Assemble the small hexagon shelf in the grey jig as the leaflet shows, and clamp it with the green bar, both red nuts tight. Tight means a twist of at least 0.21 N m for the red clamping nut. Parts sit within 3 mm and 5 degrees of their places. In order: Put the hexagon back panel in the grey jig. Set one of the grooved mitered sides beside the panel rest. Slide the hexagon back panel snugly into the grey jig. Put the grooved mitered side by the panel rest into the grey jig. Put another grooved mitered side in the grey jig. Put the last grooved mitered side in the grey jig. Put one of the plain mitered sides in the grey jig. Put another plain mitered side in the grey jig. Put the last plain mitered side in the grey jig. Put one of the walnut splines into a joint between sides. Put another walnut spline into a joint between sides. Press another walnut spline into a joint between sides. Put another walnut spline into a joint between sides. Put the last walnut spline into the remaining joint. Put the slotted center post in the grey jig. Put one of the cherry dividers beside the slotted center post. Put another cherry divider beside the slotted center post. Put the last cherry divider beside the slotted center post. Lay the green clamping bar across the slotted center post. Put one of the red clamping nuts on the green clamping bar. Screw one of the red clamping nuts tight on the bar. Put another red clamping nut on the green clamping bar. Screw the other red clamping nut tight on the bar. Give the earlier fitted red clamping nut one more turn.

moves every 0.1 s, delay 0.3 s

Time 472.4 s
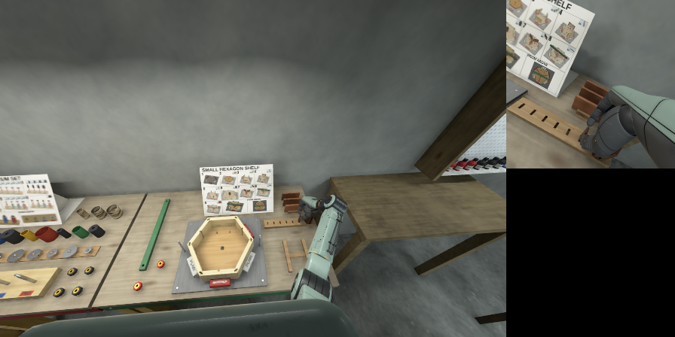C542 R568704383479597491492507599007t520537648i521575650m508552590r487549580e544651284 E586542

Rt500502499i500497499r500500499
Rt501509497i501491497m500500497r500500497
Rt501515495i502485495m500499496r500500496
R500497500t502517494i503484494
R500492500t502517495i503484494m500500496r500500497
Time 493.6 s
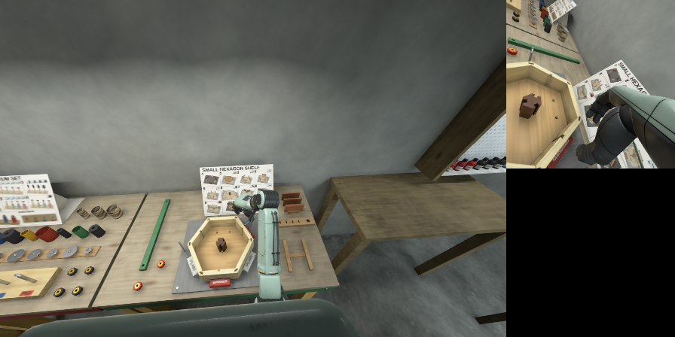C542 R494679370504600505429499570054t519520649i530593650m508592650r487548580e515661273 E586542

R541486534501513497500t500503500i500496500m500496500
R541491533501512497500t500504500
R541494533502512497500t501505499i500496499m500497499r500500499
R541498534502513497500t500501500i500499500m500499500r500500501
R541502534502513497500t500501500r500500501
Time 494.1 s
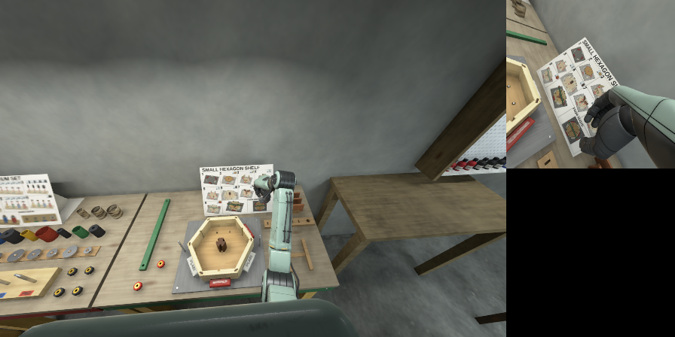C542 R520667391510599505451501587028t519532649i530579650m508579650r487548580e523651291 E586542

R541511534502513497500t500499500
R540519534502513497500
R535526530502511497500r500500499
R531530526501509497500
R527532522501508497500
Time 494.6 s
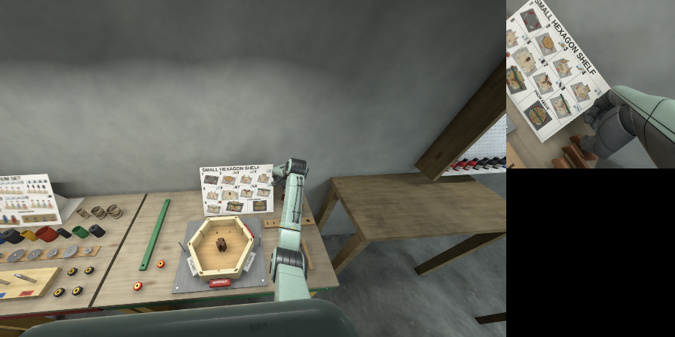C542 R543670410515599503474501596024t520534649i530578650m508578650r487548580e530641303 E586542

R521530518502507497500
R516530514502505498500
R512530511502504499500t500502501i500498500m500498500
R507532507501503499500t500504499i500497499m500497499
R502528503501501499500t500501500i500498500m500498500
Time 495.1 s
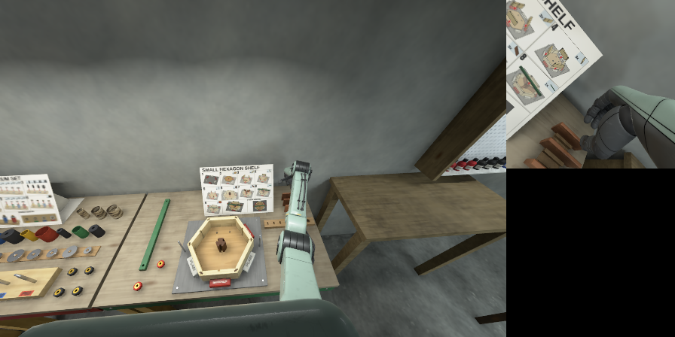C542 R558684422519598500489502599024t520534648i530578650m508578650r487548579e534633309 E586542

R499518501t500501500
R499509499
hold
R499501500
hold
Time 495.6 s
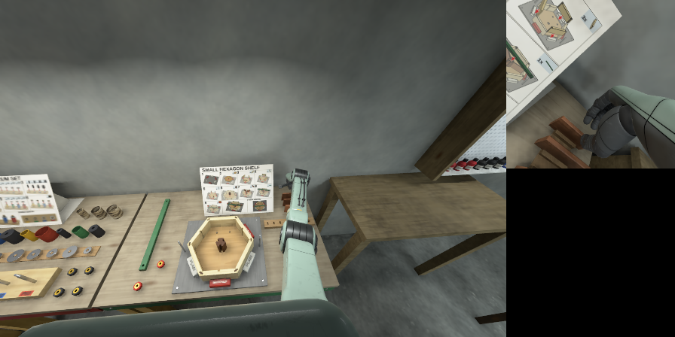C542 R562699425521598500493501600020t520536649i530576650m508576650r487548579e535627313 E586542

hold
hold
hold
R500508499
R500516499501500500500t500502500i500497500m500498500
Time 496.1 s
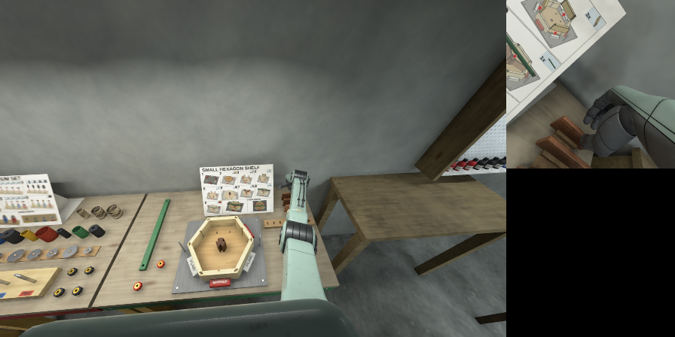C542 R562699425521598501493501600020t520537649i530576650m508576650r487548579e535627313 E586542

R499518500t500505500i500494500m500494500
R500515500i500494500
R500508500t500505500i500493500m500494500
Rt500505500i500493500m500494500
Ri500493500m500494500
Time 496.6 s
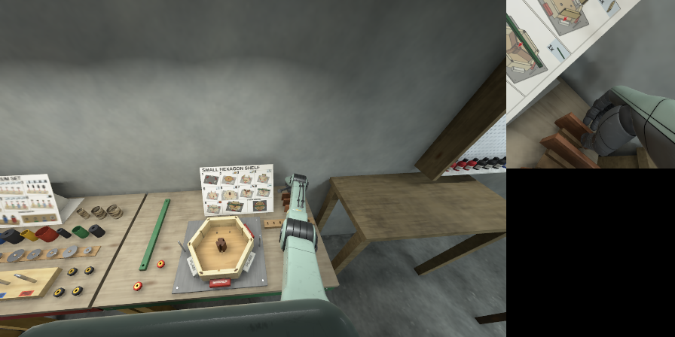C542 R562706425521598501493500600013t520540649i530572650m508572650r487548579e535625314 E586542

Rt500500499i500498499m500494499
Rt501513496i499493497m499494497r500500499
Rt503527489i497487494m499490493r500500496
Rt504538483i496483492m498486491
Rt504536484r500500496
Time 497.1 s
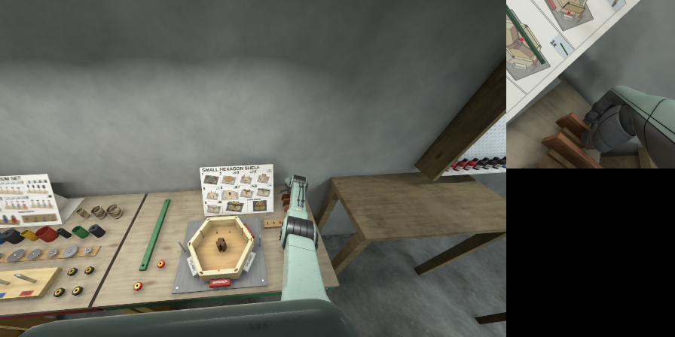C542 R562707425521598502493500600004t520541649i531565650m508565650r487548579e536624315 E586542

Rt504534485i496482492m499485492r500500497
R500497500r500500497
R500492500r500501497
R500482499r500501497
R499472499
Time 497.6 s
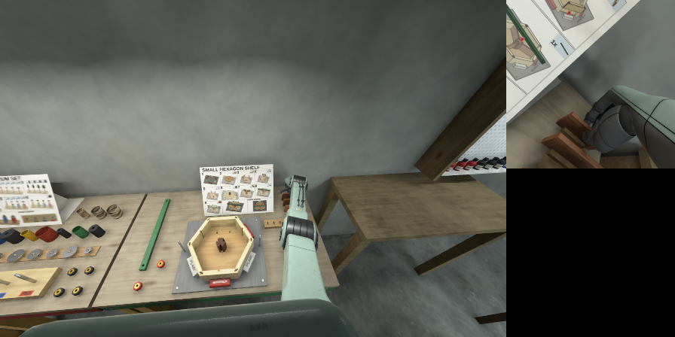C542 R562707425521598502493500600002t519544648i530565650m507565649r487548574e536624315 E586542

R496466497500499500500r500501497
R493465494
R489467490499498500500
R483471486499497500500r500501498
R479474482499496500500
